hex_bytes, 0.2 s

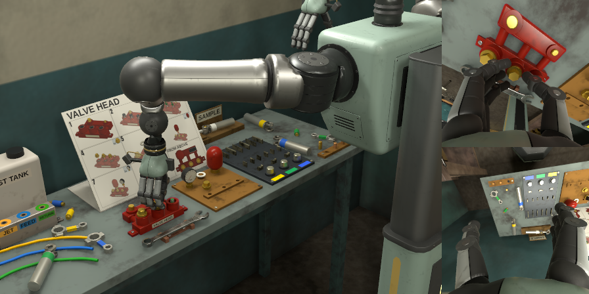R 286 477 1760, 0 100 0, -77 0 -64, 126, tips 0 -75 145, 23 74 147, 0 74 147, -23 74 147. L -198 812 1354, -2 100 -6, 35 7 93, 28, tips 0 21 145, 23 -16 145, 0 -25 147, -23 -16 145. Base. Camera 873, -1 43 90, 100 3 0

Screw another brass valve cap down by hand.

80080080080080080000080080080080080080080080080080080080080A8047FB7E67B332BC6D8007EC7FB80080080080082D7FC800800800800800800
